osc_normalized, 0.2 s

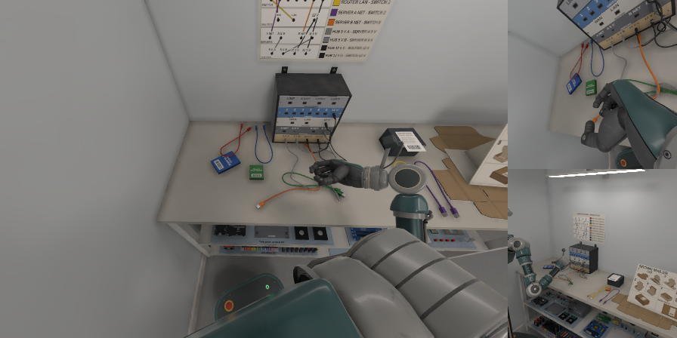R 324 -296 184, 21 95 -25, 82 -31 -47, 15, tips 17 26 106, 17 68 108, 7 44 75, -10 40 66, -22 39 60. Base. Camera 117 -32 633, 54 -21 -82, -37 -93 0

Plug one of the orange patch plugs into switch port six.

[0.012, 0.096, -0.068, -0.124, -0.136, 0.138, 0.69, 0.000, 0.000, 0.000, 0.000, 0.000, 0.000, 0.000, 0.000, 0.000, 0.000, 0.000, 0.000, 0.000, 0.000, 0.000, 0.000, 0.000, 0.000]
